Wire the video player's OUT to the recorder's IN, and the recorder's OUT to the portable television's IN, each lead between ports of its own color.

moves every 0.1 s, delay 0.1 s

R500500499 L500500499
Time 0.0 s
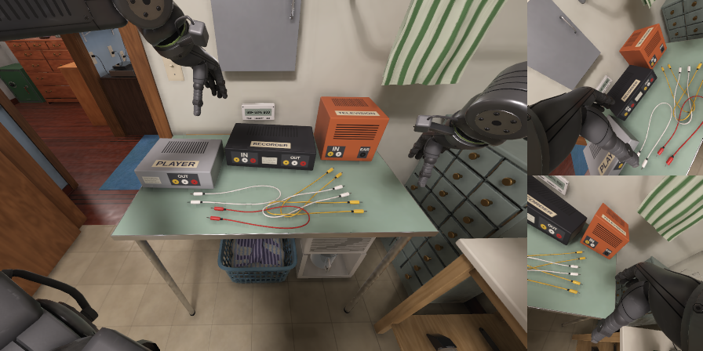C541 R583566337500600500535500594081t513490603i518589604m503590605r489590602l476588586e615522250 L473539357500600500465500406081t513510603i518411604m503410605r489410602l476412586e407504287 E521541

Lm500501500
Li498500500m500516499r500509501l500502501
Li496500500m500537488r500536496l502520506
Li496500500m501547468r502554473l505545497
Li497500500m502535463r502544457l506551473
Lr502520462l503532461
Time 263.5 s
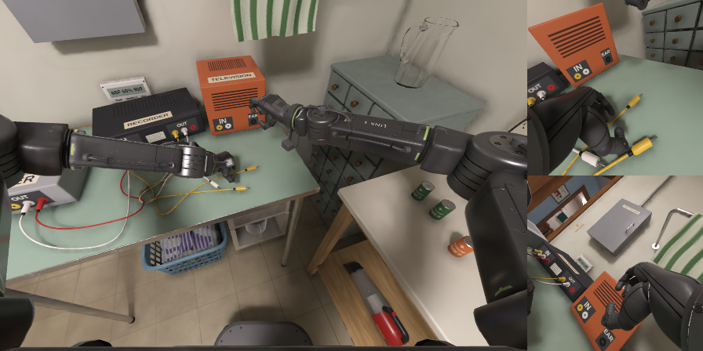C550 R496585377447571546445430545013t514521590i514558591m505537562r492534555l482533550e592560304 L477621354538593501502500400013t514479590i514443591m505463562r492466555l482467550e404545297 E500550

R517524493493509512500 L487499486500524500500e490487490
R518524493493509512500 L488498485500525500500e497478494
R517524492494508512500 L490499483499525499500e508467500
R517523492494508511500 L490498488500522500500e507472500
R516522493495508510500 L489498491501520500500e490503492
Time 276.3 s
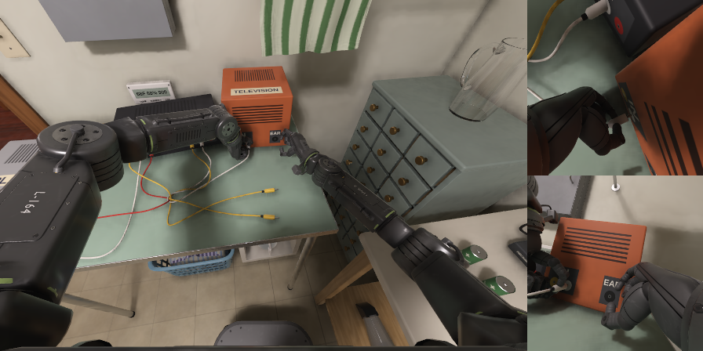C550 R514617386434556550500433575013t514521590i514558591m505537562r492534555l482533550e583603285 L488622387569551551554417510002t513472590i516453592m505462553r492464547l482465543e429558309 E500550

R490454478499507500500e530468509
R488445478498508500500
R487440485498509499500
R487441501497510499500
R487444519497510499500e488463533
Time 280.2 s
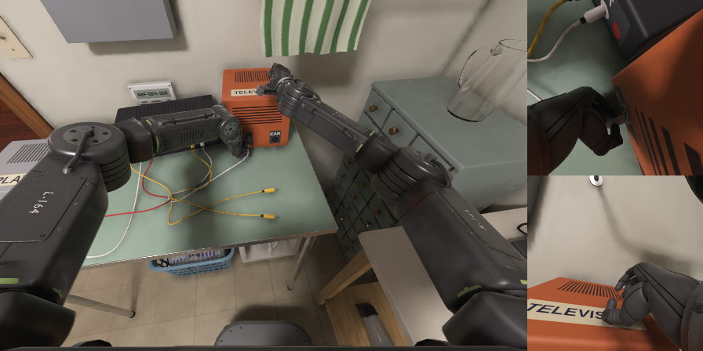C550 R503575412455562565524439575009t517526588i514558591m505537562r492534555l482533550e567571311 L487622391566550556554417511001t511471590i515452593m505462553r492464547l482465543e432559311 E500550

Rt497488501
Rt498488501
Rt498488502
hold
Rt498488502
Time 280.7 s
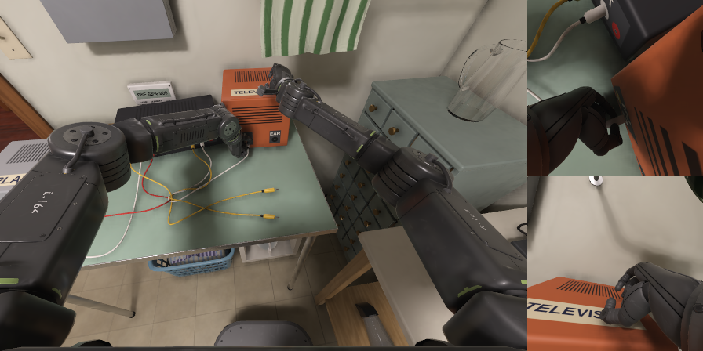C550 R503575412455562565524439575009t518526588i514558591m505537562r492534555l482533550e567571311 L487622391566550556554417511001t510471590i515452593m505462553r492464547l482465543e432559311 E500550

hold
hold
hold
hold
hold
Rt498488502
hold
hold
hold
hold
hold
hold
hold
Rt498488502
hold
hold
hold
hold
hold
hold
Rt499488502
hold
hold
Rt498488502
hold
hold
hold
hold
hold
hold
hold
hold
Rt497488501
hold
hold
hold
Rt497488502
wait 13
L501501504
L501501502t506485492i504517488m500500502r500500501l500500501
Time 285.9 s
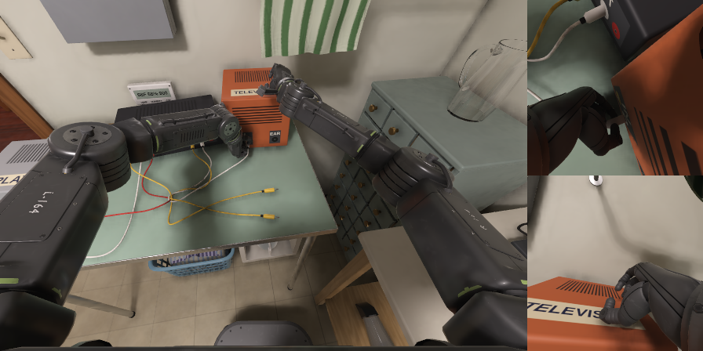C550 R504576412455562564524439575009t519525588i514558591m505537562r492534555l482533550e567571311 L487622391566550556554417511001t510471589i515452593m505462553r492464547l482465543e431559311 E500550

L501501501t504496498i501504495m500501506r500502503l501501504
L501501500t504506502i500493499m500501506r500502505l500501504
Lt503509502i499491499r500501506l500501506
Lt502510503i499491500m500500502l500501505
L500502500t500504500i499495500m500500504
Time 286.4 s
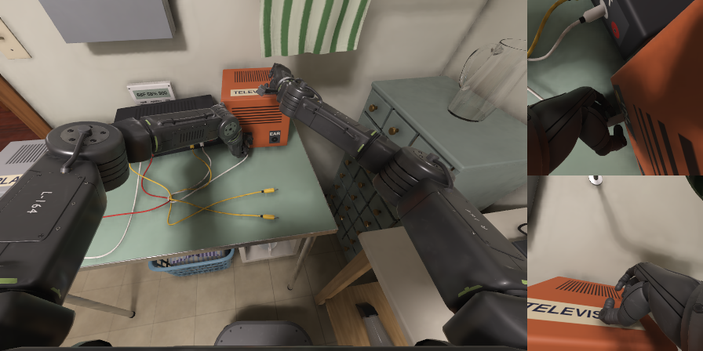C550 R503576412455562564524439576010t520524588i514558591m505537562r492534555l482533550e567571310 L487621391566550556554417510010t514477591i515445591m505463559r492466553l482467548e431559310 E500550

R497511502 L499501499i500499500r500500502l500500503
R498505500 L495496494i500501500m500500502l500500502
R498498497 L492491487m500500501
R498495490503499499500 L492489478500502500500e473493493
R499494482503498498500 L494487472501504501500e467515487
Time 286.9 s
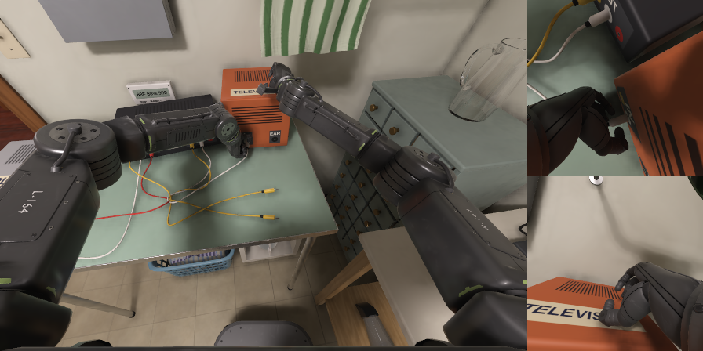C550 R503575411455562564524439576014t519521589i514558591m505537562r492534555l482533550e568571310 L486620388566550556555417510013t514479591i514442591m505463562r492466556l482467552e428557309 E500550

R501495478504495496500 L496488473503508504500l500500499e471526486
R502498482504492493500t499498500 L497490480506512507500e478522488
R502501486505490490500t498505500 L498493487507515510500e488511493
R501502488505488489500t499507500 L500497490508518511500l500500499e492502496
R502503487506487488500t499507500 L501498490508519512500
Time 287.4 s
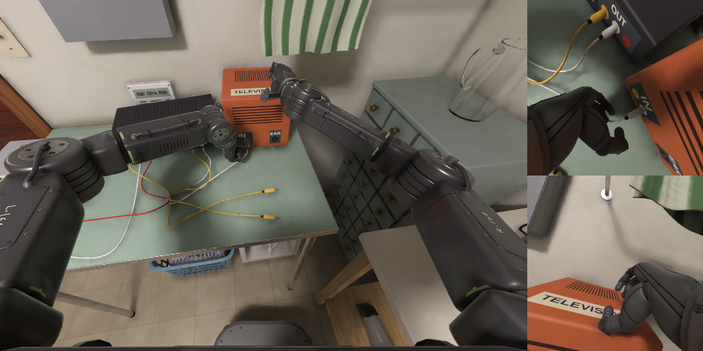C550 R504573404455563564512433574018t515516590i514558591m505537562r492534555l482533550e575571308 L485616379569553549562421498013t514479591i514442591m505463562r492466556l482467551e418563304 E500550

R501504485505487488500t499504500 L502498489508519512500
R501505483505487488500 L502497487508519512500
R502507481505487489500 L503498486508519511500
R501508479505487489500 L504498484508520511500
R501509478505487489500 L505499483507520512500
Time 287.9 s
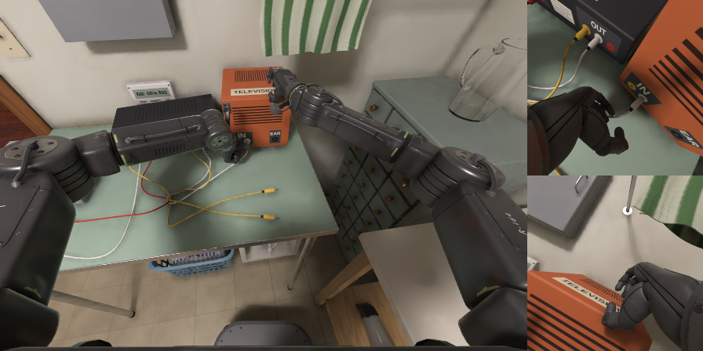C550 R504575398454565560487428568013t514522590i514558591m505537562r492534555l482533550e583568306 L486615374571560536570434471013t514479591i514442591m505463562r492466556l482467550e415561303 E500550

R501509478505487488500 L505499482507519512500
R502509477505487488500 L505498482508519512500e494490498
R501509477505487488500 L505498481508519511500
R501509477505487488500 L506498480508520512500
R502509479505487488500 L506498480508520512500
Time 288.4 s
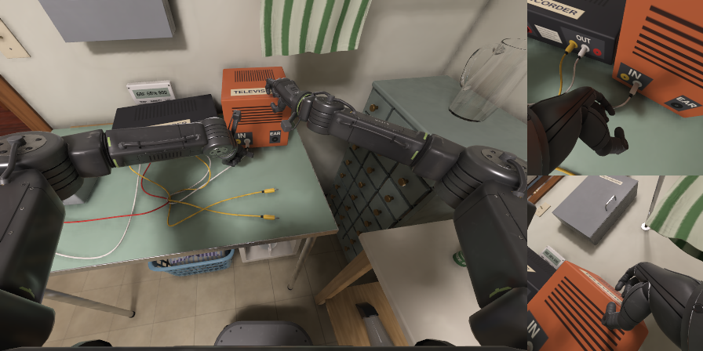C550 R505578389455568557464427558013t514522590i514558591m505537562r492534555l482533550e590565303 L488614366569569524568451446013t514479591i514442591m505463562r492466556l482467550e413558302 E500550

R501509480505487489500 L506499481507519512500
R501509483505487489500 L505499481507519512500
R501509484505488488500 L505498481507519511500
R501508486505488488500 L505498481508520511500e497490499
R501508487505487488500 L506499482508520512500
